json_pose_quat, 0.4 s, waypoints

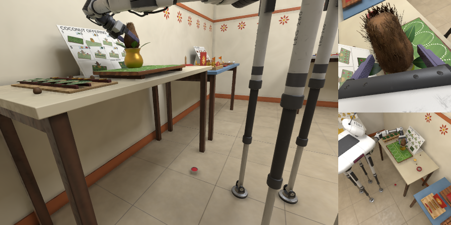R 765 -231 956, -52 -63 -58, -77 63 0, 106. Base. Camera 430 701 866, 14 -93 -33, -99 -14 -5
{"arm": {"position": [0.765, -0.231, 0.956], "rotation": [0.415, 0.381, -0.803, 0.195], "gripper": 0.106}, "base": [0.000, 0.000, 0.000]}

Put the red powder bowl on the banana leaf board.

{"arm": {"position": [0.786, -0.180, 0.996], "rotation": [0.409, 0.376, -0.810, 0.189]}}
